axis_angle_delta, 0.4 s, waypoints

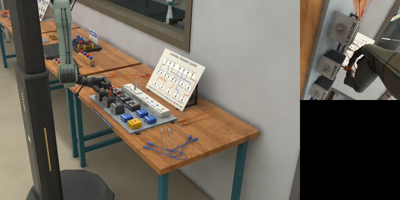R 356 59 103, 39 -88 -27, 91 41 -4, 1, tips 23 42 129, 28 69 132, 8 55 75, -13 52 67. Base. Camera -532 -1848 1078, 47 76 -44, 85 -52 1

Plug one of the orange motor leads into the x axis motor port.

position: 0.1 -0.3 0.7; rotation: -0.14 0.97 0.21 0.4; gripper: 0.5; thumb: 0.0 -0.3 0.0; index: 0.0 0.4 0.0; middle: 0.0 0.0 0.0; ring: 0.0 0.0 0.0
